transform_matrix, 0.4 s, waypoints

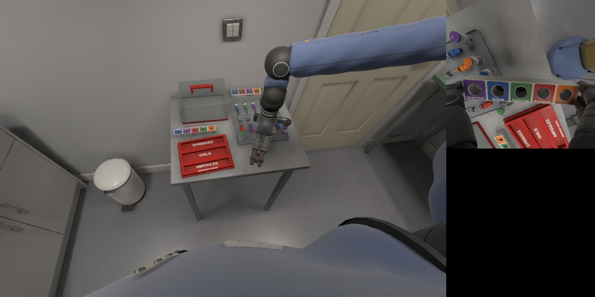R 593 -245 951, -1 0 -100, -90 43 1, 152, tips 0 -110 164, 15 111 164, -15 111 164. Base. Head -8 57. Camera 126 -17 1673, 53 -7 -84, -14 -99 0
matrix: -0.432 -0.902 -0.010 0.593 -0.902 0.432 -0.005 -0.245 0.008 0.007 -1.000 0.951; gripper: 0.152; thumb: 0.000 -0.110 0.164; index: 0.015 0.111 0.164; middle: -0.015 0.111 0.164
base: 0.000 0.000 0.000
head: -0.142 1.000

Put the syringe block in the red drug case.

matrix: 0.162 -0.987 -0.011 0.612 -0.987 -0.162 0.003 -0.186 -0.005 0.010 -1.000 0.958; thumb: 0.000 -0.100 0.170; index: 0.015 0.102 0.169; middle: -0.015 0.104 0.169
head: -0.142 0.997
